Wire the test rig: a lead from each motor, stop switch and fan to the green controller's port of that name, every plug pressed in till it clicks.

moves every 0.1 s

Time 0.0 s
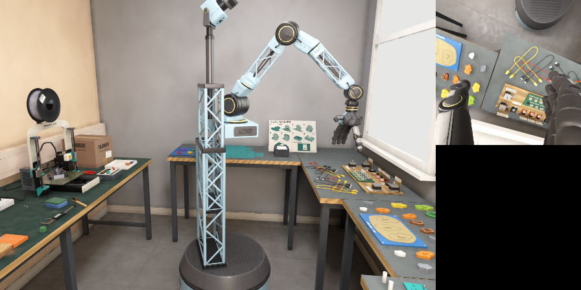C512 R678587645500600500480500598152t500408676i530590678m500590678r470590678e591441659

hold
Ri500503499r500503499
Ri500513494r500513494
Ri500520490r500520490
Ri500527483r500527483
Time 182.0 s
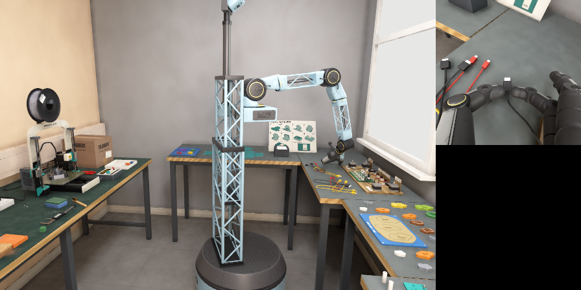C512 R706653788488566575595485528009t500482659i530591678m500514661r470591678e676497733

R500499500500500499500i500500501r500501500
R499494502496500496500i500502499
R498489503491501492500
R496487506483501486500t500511494i500502499m500483490r500502499
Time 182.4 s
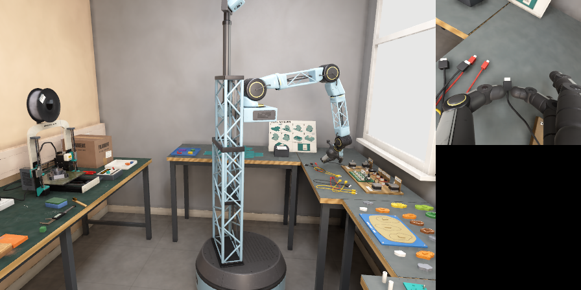C512 R706650788495573569594480528009t500482659i530592677m500514661r470592677e674491735

R495488506478500482500t500513493m500480488r500502499e479452537
R495490505477499484500t500514491i500502499m500478486
R496492504478499487500t500516490m500475484e477467539
R497493504478499489500t500518488m500473481e475474542
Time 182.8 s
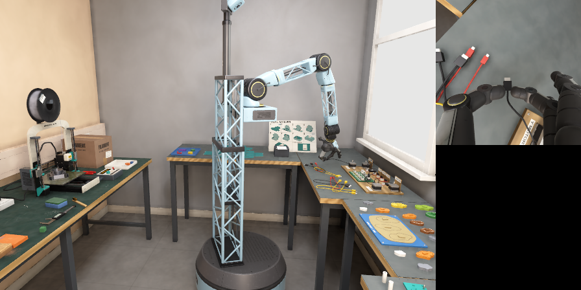C512 R705646790513589543587469538009t500482659i530594676m500514661r470594676e665474750

R497492505476498491500t500519487m500470479e471478548
R496492507474497492500e470483549
R496492507474497494500e474488539
R496493506476497496500e485494522
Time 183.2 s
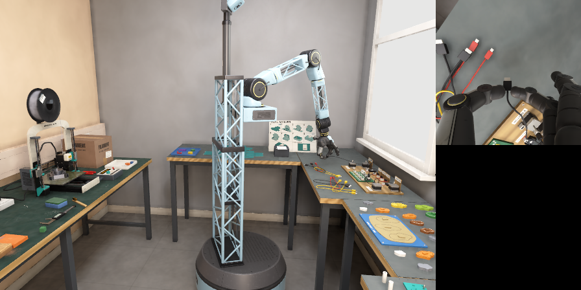C512 R703644791521597512583475551009t500482659i530594676m500514661r470594676e654467767

R498493507477497497500t500518488i500499500m500472480e496498505
R495493508480497500500t500519488
R497497504491498501500t500519487m500471479
R501504499505498502500t500518488m500472480
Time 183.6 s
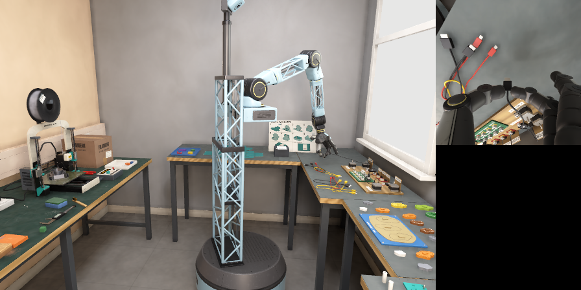C512 R702642793522597494580485558009t500482659i530593676m500514661r470594676e654467767

R503510495516498503500t500515490i500499501m500477484r500499501
R504512493524497504500t500513492m500479487
R503511493526497505500t500516489i500501500m500475483e524511454
R502509494521498506500t500518488m500473481r500500499e526514446
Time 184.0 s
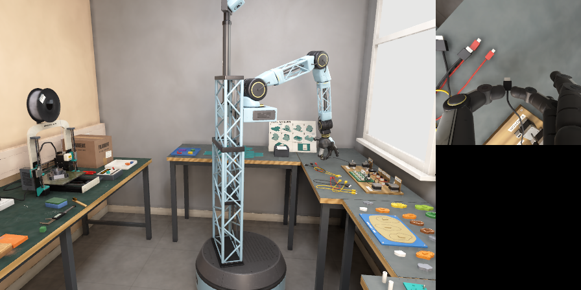C512 R703646791516596525580473554009t500482659i530593677m500514661r470593677e662469753

R502507496516499506500t500519487m500471478r500501499e523516448
R503506497514499505500e517516460
R502507497514498506500e513518473
R503509497516497509500e510521488
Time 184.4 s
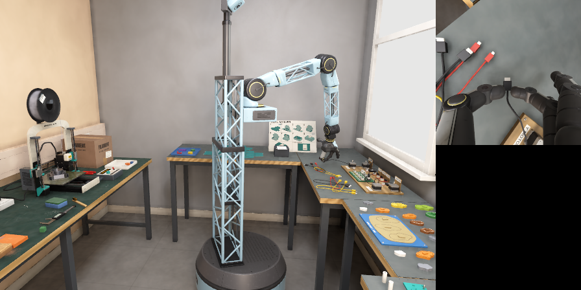C512 R704649791506590544581470550009t500482659i530594677m500514661r470594676e670476737

R504512496517497513500e511530491
R503515496515497514500e513537485
R503518495511497512500e511537489
R502517495507498508500t500512493m500481489e508532495
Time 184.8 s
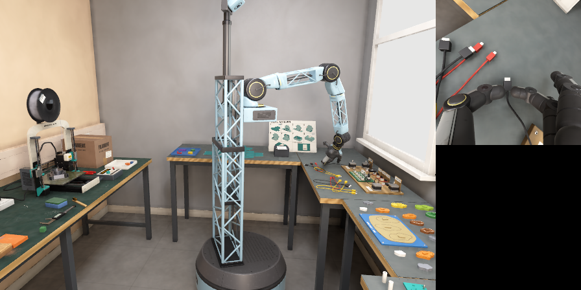C512 R705656789489580559584476549009t500482659i530594677m500514661r470594676e674490734

R500510499503499504500t500502499m500496499e504518498
Rt500499500m500501500
hold
Rt500498500
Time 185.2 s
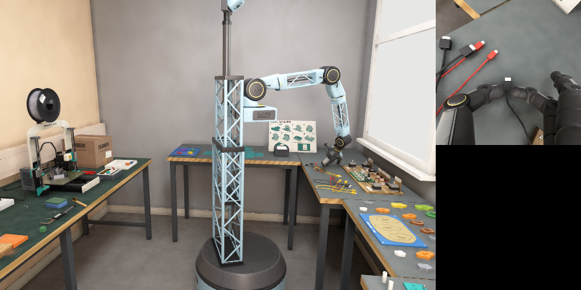C512 R705657789487579560584477549010t500481659i530594677m500515661r470594676e675494733

Rt500498500i500506497m500503500r500506497
Rt500495499i500516491m500505499r500515492
Rt500496499i500520489m500505499r500517491
Ri500520488r500516490
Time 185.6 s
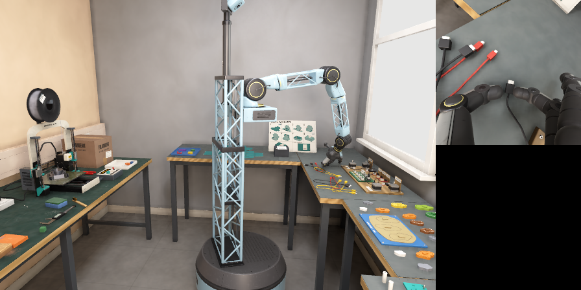C512 R705657789487579560584477549019t500477658i530612667m500519660r470609668e675494733

Rt500499500i500514489r500514490
Ri500508493r500512491
Rr500509493
R500498500
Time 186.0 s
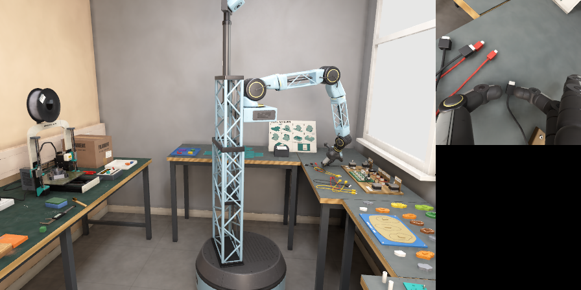C512 R705657789487579560584477549020t500477658i530619662m500520660r470623658e675494733

R500493500
R500487500
R500481500i500505496
R500481500
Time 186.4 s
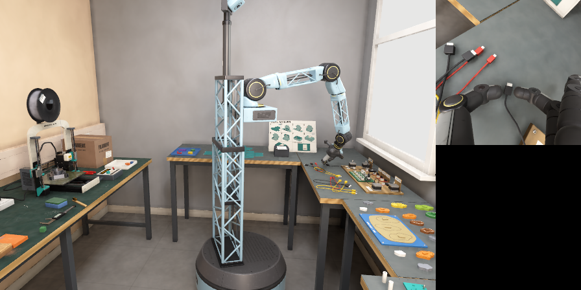C512 R705651789487579560584477549020t500477658i530620661m500520660r470624657e674489733

R500488500i500505496
Ri500504496
hold
hold
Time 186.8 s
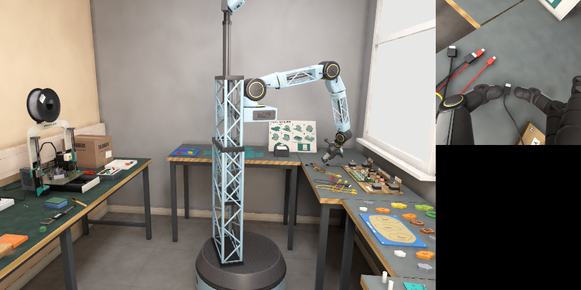C512 R705649789487579560584477549020t500477658i530624657m500520660r470624657e674487733

R501500497502506497500t500502500m500499500
R502501493503512496500e505499466
R502501489507517501500t500501500e506506459
R502502490511518507500e507517458
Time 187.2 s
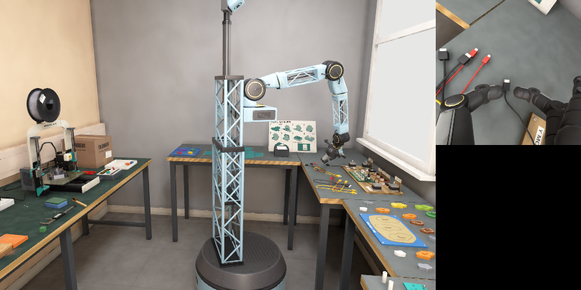C512 R706649786499574567592474530018t500478658i530625656m500520660r470624657e675487722

R503503493512513510500
R503502494510507510500
R502501497505503507500
R500500499502501503500
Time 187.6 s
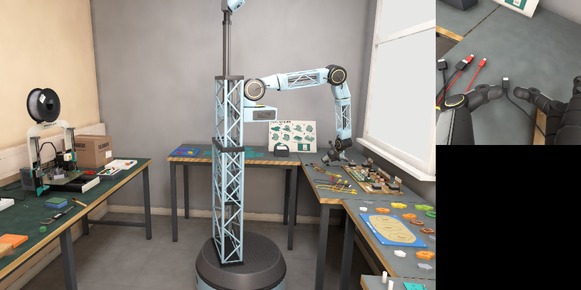C512 R707650785498566575597483518018t500478658i530625656m500520660r470624657e677494713

hold
hold
R503511500500497503500
R504521500500495505500
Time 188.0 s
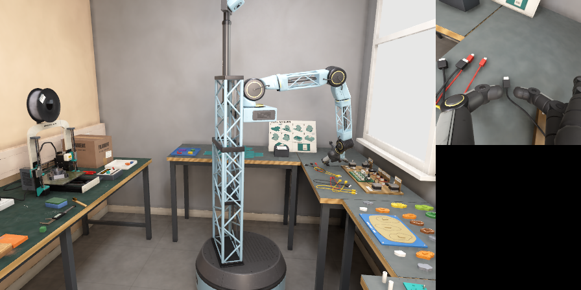C512 R708653785494566575597486521018t500478658i530625656m500520660r470624657e677496714

R503523501501496504500
R501517502501498502500
R499508504
R498504506r500499501
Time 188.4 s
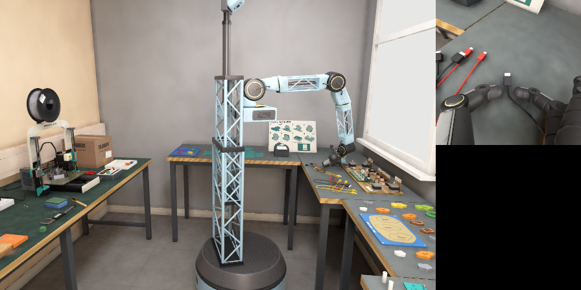C512 R708658786490565575596487524017t500479657i530625656m500519660r470626655e678504717

R497503508
R497502508r500498502
Rr500497503
hold
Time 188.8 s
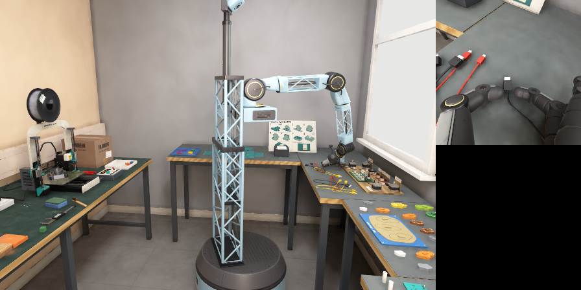C512 R707658788490565575596488524017t500479657i530625656m500519660r470626656e678504718

R499502501500500500500t500498502r500498502
Rr500497502
Rr500497502
Rt500497502r500499501
R499501501t500500502m500498500
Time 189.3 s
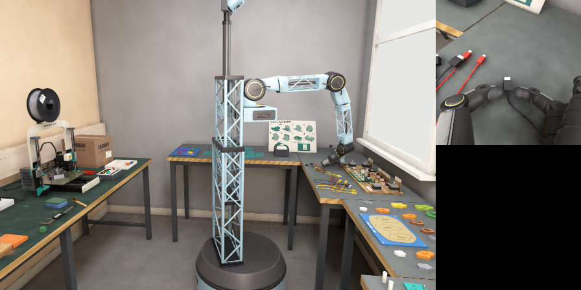C512 R707658788490565575596488524017t500479657i530625656m500519660r470625656e678504718

Rt500503501m500495500
Rt500504501m500495500r500499501
Rt500504500m500495500
Rt500500501m500499500
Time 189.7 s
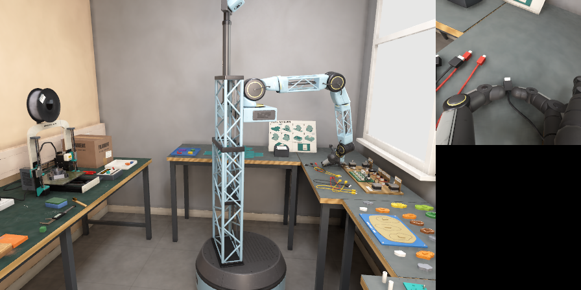C512 R707658788490565575596488524010t500482658i530625656m500516660r470625656e678504718

Rt500501498i500497502m500495497r500498502
Ri500495504r500497503
Rt500503498i500496504m500494497r500496503
R499500500r500496504
